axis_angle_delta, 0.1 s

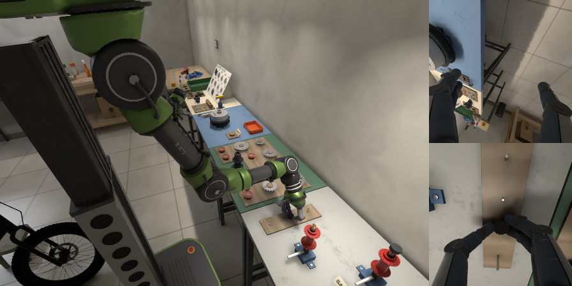R 542 -274 848, 0 0 -100, 0 100 0, 16, tips 0 -18 145, 12 15 146, -12 16 146. L 377 610 954, 33 34 -88, -94 6 -33, 126, tips 0 75 145, 12 -74 147, -12 -74 147. Camera 61 -650 1620, 33 76 -56, 89 -44 -8

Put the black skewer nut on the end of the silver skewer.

right position: 0.0 0.0 0.0; gripper: 0.1; thumb: 0.0 1.4 -0.6; index: 0.0 -1.1 -0.4; middle: 0.0 -1.3 -0.5
left position: 0.0 0.0 0.0; rotation: 0.54 -0.84 -0.02 0.1
